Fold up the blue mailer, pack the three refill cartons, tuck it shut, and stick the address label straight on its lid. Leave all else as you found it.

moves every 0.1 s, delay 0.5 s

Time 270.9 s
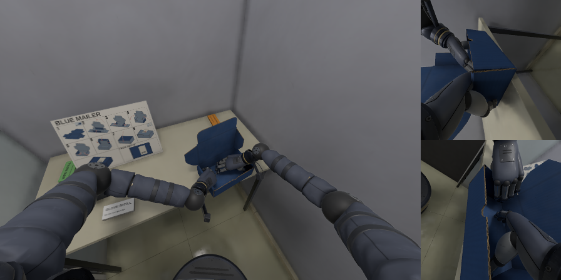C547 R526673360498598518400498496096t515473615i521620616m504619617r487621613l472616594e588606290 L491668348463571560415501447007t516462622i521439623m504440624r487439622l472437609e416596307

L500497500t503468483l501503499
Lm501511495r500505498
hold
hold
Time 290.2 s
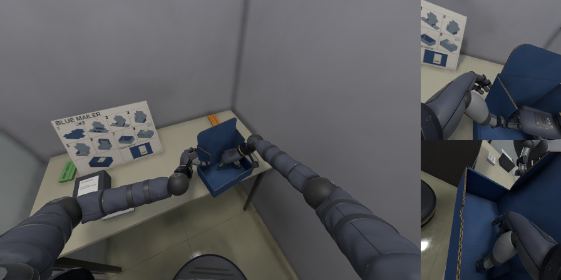C547 R523671365499600504400499495066t517491622i515599625m506544574r490540566l479539560e577602299 L488639360563557552563501423068t516502624i521419625m505420625r487419621l472398604e400607288

Ri500494501 L494501500l500506502
L495501500l500506502
Ri500495501 L496501499l500503501
L496501499t500499500l500504500
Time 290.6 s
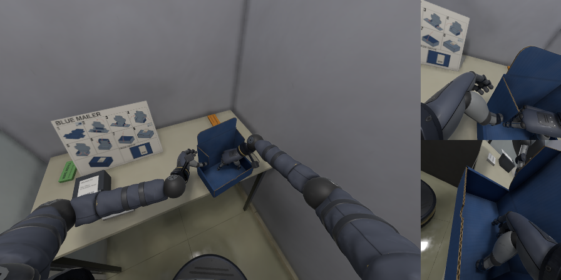C547 R523671365499600504400499495065t517491622i515598626m506544574r490540566l479539560e577602299 L486639358563557552564501423061t515496624i521420625m504420625r487420621l472402605e397606286

L495501500t500497500l500504500
L494501499t500495500l500504500
L494501497t500494500l499500499
Ri499496501 L491501494t500494500l499498498e490494496
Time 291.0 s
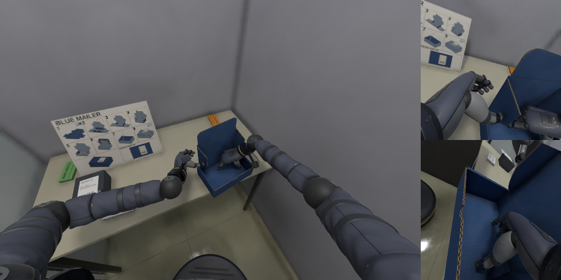C547 R523671365498600504400499495065t517491622i515598626m506544574r490540566l479539560e577602299 L483638357563557552563501423060t515495625i521420625m504420625r487420621l473412609e395605284

L488501489l499497498
L483499487500503503500
Ri499496500 L479495488500508509500
Ri499497500 L478491492501512514500
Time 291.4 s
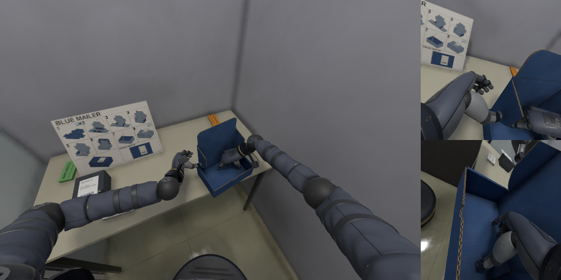C547 R522671365499600504400499496065t517491622i515598626m506544574r490540566l479539560e577602299 L481639356563557552564501423056t515491625i521420625m504420625r487420621l474420611e393605283

L479487498502515518500
L480486501502517520500
L480485502501517521500
L483487501501515519500e484467499
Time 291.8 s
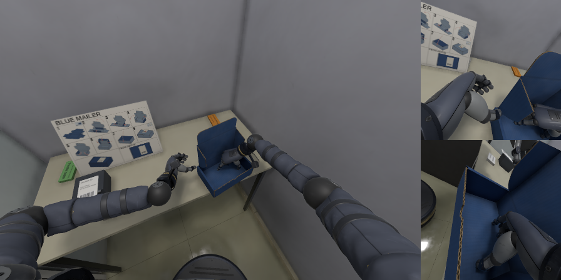C547 R523671365499600504400499495065t517491622i515598626m506544574r490540566l479539560e577602299 L474638351563560550561503421052t515487625i521420625m504420625r487420621l473417610e387601279

Ri500496501 L487490501501512514500
Ri500495501 L492494501501508509500
hold
hold
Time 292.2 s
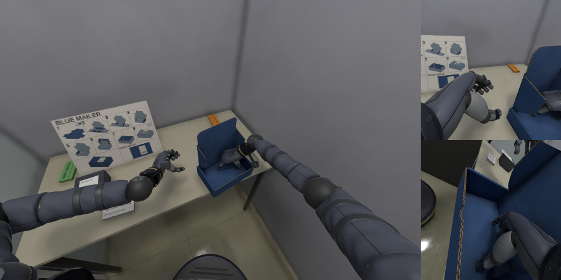C547 R523671365499600504400499495065t517491622i515599625m506544574r490540566l479539560e577602299 L465633349554575539538519410051t515486625i521420625m504420625r487420621l473417609e377588277

Ri500494501
L500500502
Ri500493502
hold
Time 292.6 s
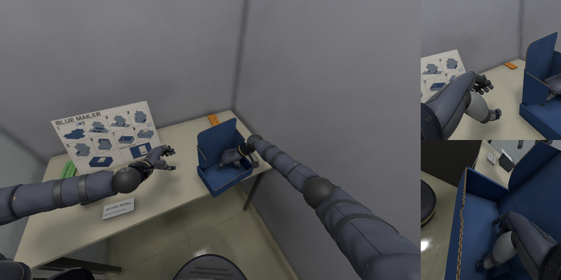C547 R523672365499600504400499496065t517491622i515599625m506544574r490540566l479539560e577602299 L459629349545583532519527405051t515486625i521420625m504420625r487420621l473417609e372578276

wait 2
L500501501
hold
Ri500495501
Ri499496501
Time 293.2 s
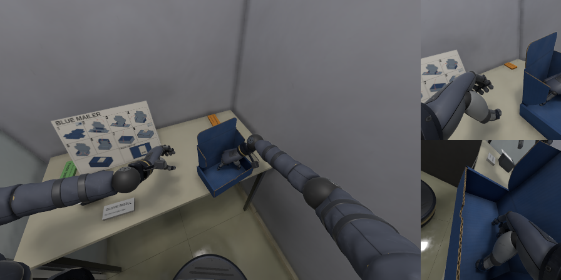C547 R523672365499600504400499496065t517491622i516598626m506544574r490540566l479539560e577602299 L459629349545583532519526405051t515486625i521420625m504420625r487420621l473417609e372577276

hold
Ri499497500
Ri499498500
Ri500499500
Ri499500500 L500499504499500501500t500507500i500493500m500493500r500493500l500494500
L500496510499500502500t500509500i500491500m500491500r500491500l500492499
L501491518499499504500l500493499
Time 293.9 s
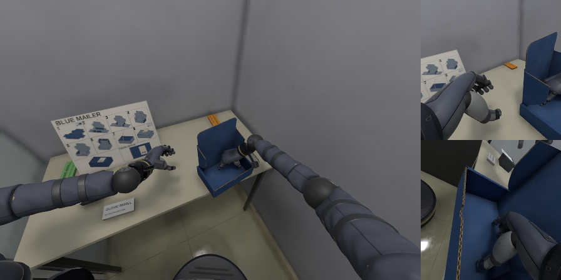C547 R523672365499600504400499496065t517491622i515598626m506544574r490540566l479539560e577602299 L459629349545583532519526406051t515486625i521420625m504420625r487420621l473417609e372577276

L503484527499498508500
L508478532498497511500
Ri500500499 L515473532498495513500
L520471531498494514500e532493546
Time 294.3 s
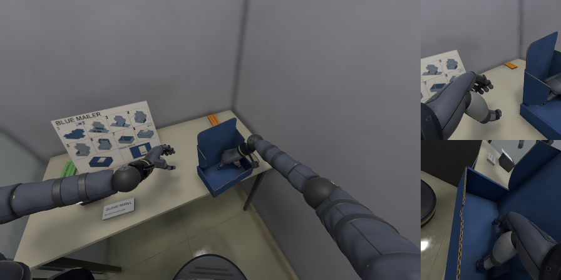C547 R523672365499600504400499496065t517491623i515599626m506544574r490540566l479539560e577602299 L459629350544584532519526405058t515489625i521417625m504417625r487416621l472413610e372577276

Ri500501500 L523469530498494515500
Ri500500501 L524469529499494515500
Ri500499501 L524470529499493515500
L524473527499493514500
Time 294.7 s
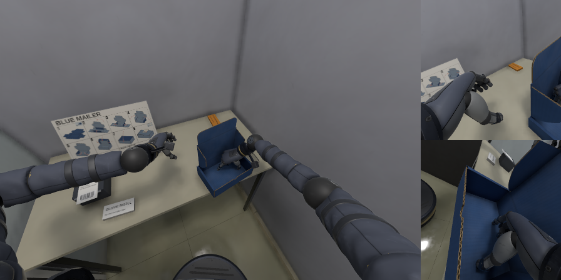C547 R523672365499600504400499496065t517492623i515599626m506544574r490540566l479539560e577602299 L461621361532589532519527406069t515495625i521412625m504411625r487411621l472409609e376576285

Ri500499500 L527480523499495511500
Ri500501499 L530489518499497507500e540489522
Ri500502499 L532497513e535493516
Ri500502499 L532502510500499501500
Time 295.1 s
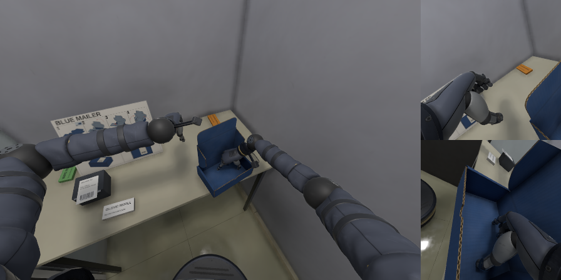C547 R523671365500600504400500496065t517492623i515600626m506544574r490540566l479539560e577602299 L470607373508595531522529407069t515495625i521412625m504411625r487411621l472409608e392572305

L531504509
Ri500500499 L528504507
Ri500499500 L521503505
Ri500498501 L513502504
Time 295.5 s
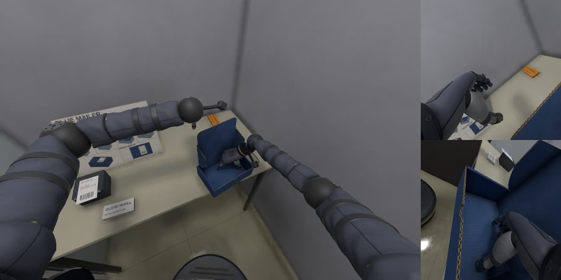C547 R523671365499600504400499496066t517492623i515601625m506544574r490540566l479539560e577602299 L481600382493595530524531408069t515495625i521412625m504411625r487411621l472409608e412567318

Ri500497502
Ri500495502
Ri500495501
hold
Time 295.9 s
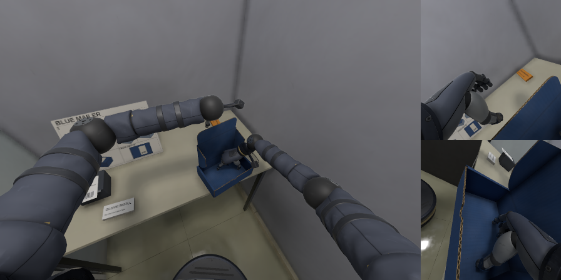C547 R523671365500600504400500496066t517492623i515601624m506544574r490540566l479539560e577602299 L494601385492595529524531408069t515495625i521412625m504411625r487411621l472409608e426567322

Ri500497501
L502501499
Ri500496501 L504502496
Ri500497500 L507502491
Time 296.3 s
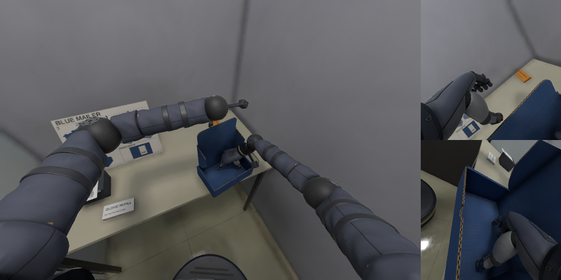C547 R523671365499600504400500496066t517492623i515600625m506544574r490540566l479539560e577602299 L496601385492595530524531408069t515495625i521412625m504411625r487411621l472409608e429568323

Ri500498500 L510503486
Ri500499500 L512503483e506500501
L513504482
Ri500497501 L513505482t501504499
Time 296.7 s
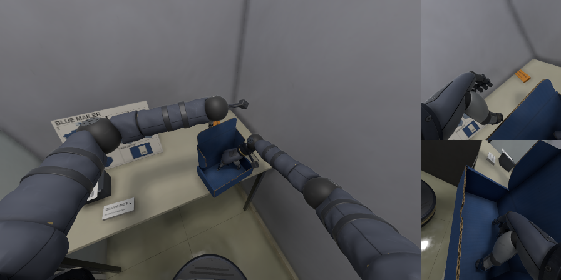C547 R523671365499600504400499496066t517491623i515600626m506544574r490540566l479539560e577602299 L497601385492595530524531408069t515495625i521412625m504411625r487411621l472409608e429568323

Ri500496501 L514507482
L513510484t502507499
Ri500495501 L511514485t503509500
L509516488t503511500
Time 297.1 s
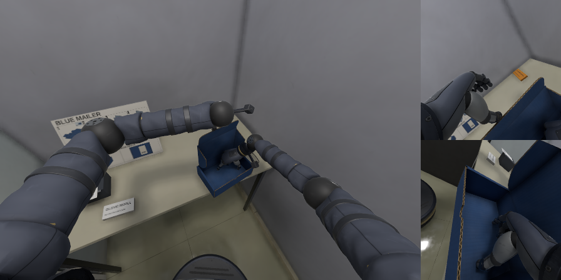C547 R523671365499600504400500496066t516492623i515601625m506544574r490540566l479539560e577602299 L501601378492595530525531408066t514492625i521412625m504411625r487411621l472409608e431568323

Ri500494502 L506516492t503512500
L504513496t503513499
Ri499493502 L502508499t502513499
Ri499494501 Lt501513499
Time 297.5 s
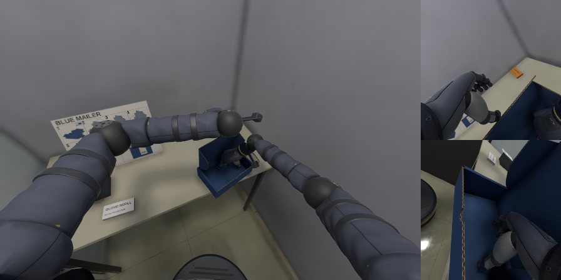C547 R523671365499600504400500495066t514492622i516601625m506544574r490540566l479539560e577602299 L506604371492595530524531408063t513489624i521412625m504411625r487411621l472409608e435570323

Ri499495501
Ri500496501
Ri500496501
Lt499508499
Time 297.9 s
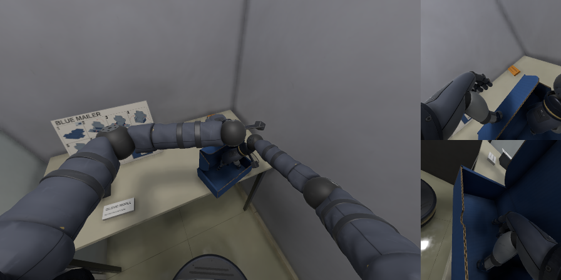C547 R523671365499600504400500496066t515492622i516601625m506544574r490540566l479539560e577602299 L508609368492595530525531408066t516493624i521412625m504411625r487411621l472409608e437574323

Ri500497500
Lt498507499
hold
Lt498506499
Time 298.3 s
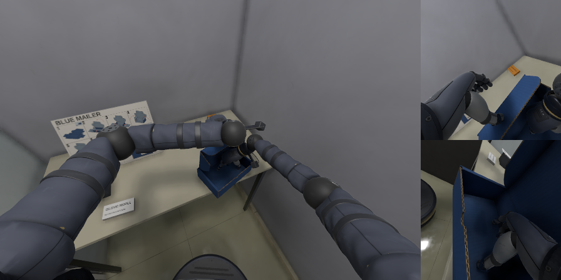C547 R523671365499600504400500496066t515492622i515601625m506544574r490540566l479539560e577602299 L508609368492595530525531408071t517497624i521412625m504411625r487411621l472409608e437574323

Ri499495502 Lt498505499
Ri500494502 Lt498505499
Ri500493502 Lt498504499
hold
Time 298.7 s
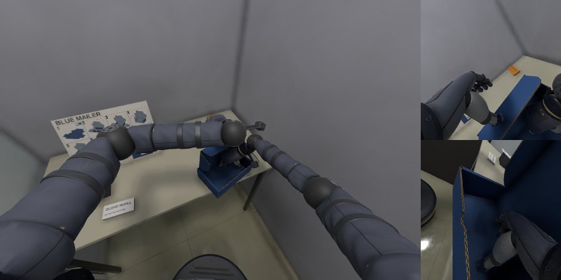C547 R523671365500600504400500496066t515492623i515602624m506544574r490540566l479539560e577602299 L508609368492595530525531408071t516498624i521412625m504411625r487411621l472409608e437574323

Lt497502500
hold
Lt497501500
Lt498501499
Lt498500499
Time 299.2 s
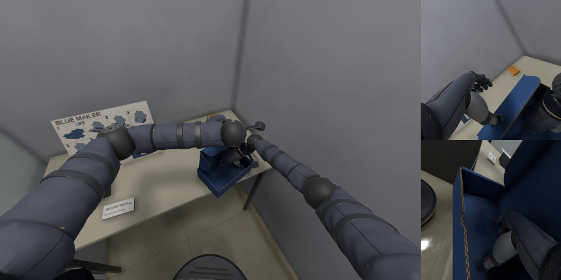C547 R523671365499600504400500496066t516492622i515601625m506544574r490540566l479539560e577602299 L508609368492595530525531408071t516498624i521412625m504411625r487411621l472409608e437574323

hold
Ri499495501 Lt499500500
hold
Lt500500501
Ri500495501
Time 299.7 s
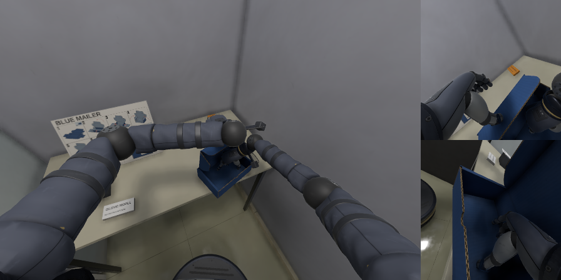C547 R522671365499600504400499496066t516492622i515601625m506544574r490540566l479539560e577602299 L508609367492595530525531408070t515496624i521412625m504411625r487411621l472409608e437574323

hold
Lt501501500
hold
hold
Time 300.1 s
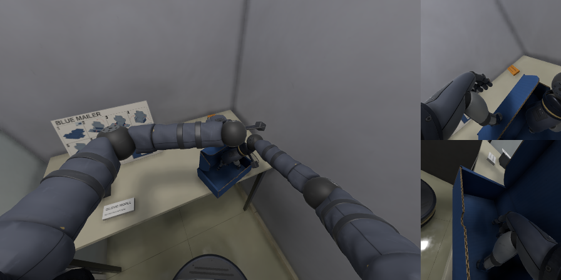C547 R523671365499600504400499496066t515492622i515601625m506544574r490540566l479539560e577602299 L508609367492595530524531408068t514494623i521412625m504411625r487411621l472409608e437574323

Ri500494501
hold
Lt501502500
Ri500493502
Ri500492502 Lt502502501
hold
Ri500491502
Lt502502500
hold
Lt502503500
L500505503498500500500
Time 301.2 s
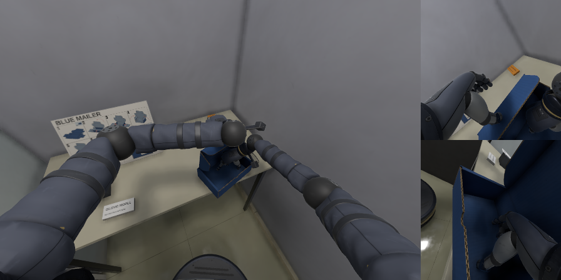C547 R522671365499600504400499496066t515491622i515600625m506544574r490540566l479539560e577602299 L508609367492595530524531408068t514494624i521412625m504411625r487411621l472409608e437574323

L499507504496499499500
Ri501492502 L498510506493497498500
L496513507491495497500e500503499
L495515508491495497500e500503499
L494515508491495497500e500504499
L494515508491494498500t501498500
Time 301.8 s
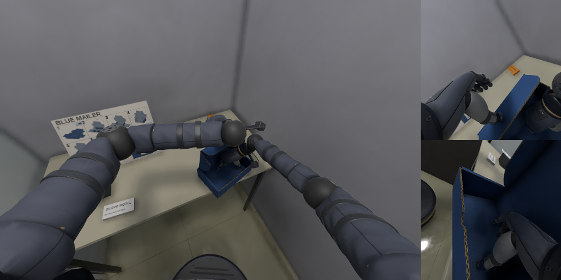C547 R522671365499600504400499496066t515491622i515600625m506544574r490540566l479539560e577602299 L508609367492596528524529408068t515495625i521412625m504411625r487411621l472409608e437574323

L493515508493494498500t500496500
Ri500493501 L493515508494494498500
Ri500494501 L493515507495494498500t499492500
L494513506497496499500t499492500
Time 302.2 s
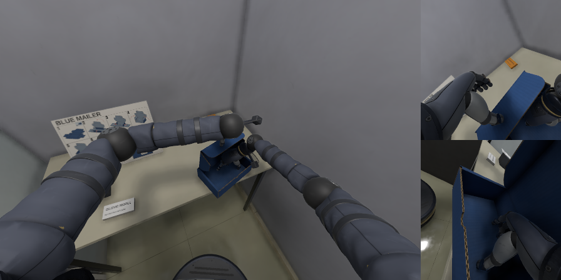C547 R522672365499600504400499496066t516491622i515600626m506544574r490540566l479539560e577602299 L507613369495599516530517406073t516499625i521412625m504411625r487411621l472409608e437575322

L495511506498497500500t499491500
Lt500492500
L498505503
L498504502501499500500t501494501
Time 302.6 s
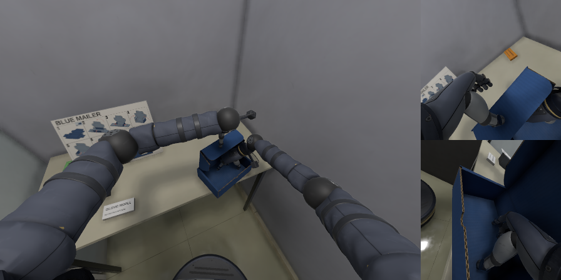C547 R522671365499600504400499496066t516491622i515600626m506544574r490540566l479539560e577602299 L505618370499600504539504408075t516501624i521412625m504411625r487411621l472409608e438577322

Ri501493502
Lt501496501
hold
hold
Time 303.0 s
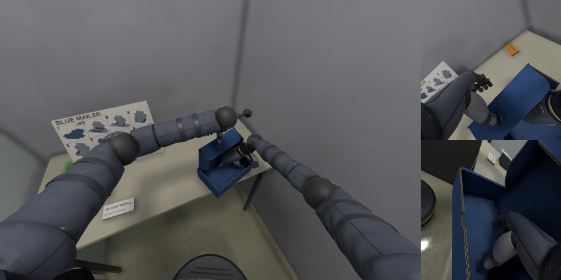C547 R522671365499600504400499496066t516491622i515600625m506544574r490540566l479539560e577602299 L503621372500600499543499410070t515496624i521412625m504411625r487411621l472409608e438578321

Ri500494501 Lt501498501
hold
Ri500495501
Lt501498500
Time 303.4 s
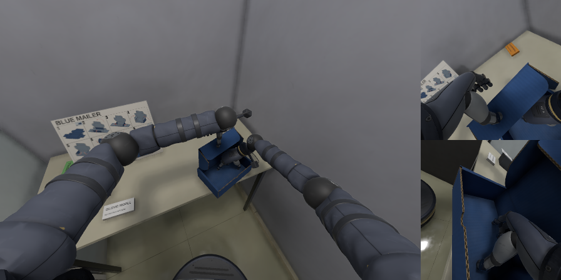C547 R522671365499600504400499496066t516491622i515599626m506544574r490540566l479539560e577602299 L503621371501600500543500410067t515494624i521412625m504411625r487411621l472409608e438579321

hold
hold
hold
Lt501498500
hold
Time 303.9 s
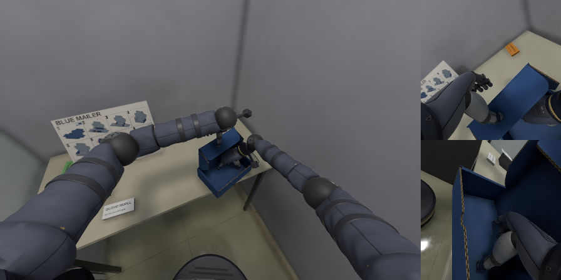C547 R522671365499600504400499496066t516491622i515600625m506544574r490540566l479539560e577602299 L503621371501600500543500410069t515495624i521412625m504411625r487411621l472409608e438579321

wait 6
Lt501499500
Ri500495501 Lt501499501
hold
L499503503
Lt501497500
hold
Lt501496500
hold
Lt501496500
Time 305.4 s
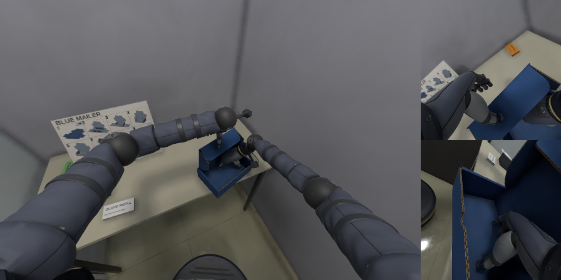C547 R522671365499600504400499496066t516491622i515600625m506544574r490540566l479539560e577602299 L503621371501600500543500410071t515497625i521412625m504411625r487411621l472409608e438579321

hold
Ri501494501
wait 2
Ri500493502
hold
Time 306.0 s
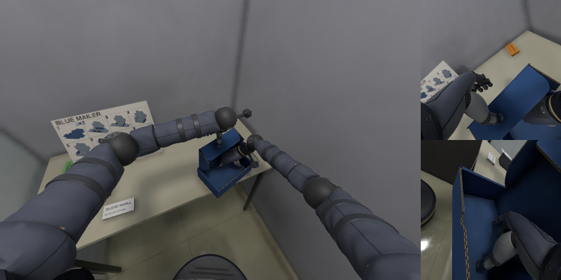C547 R522671365499600504400499496066t516491622i515600625m506544574r490540566l479539560e577602299 L503621372501600500543500410070t515496624i521412625m504411625r487411621l472409608e438579321

Ri500492502
hold
Lt501497501
hold
hold
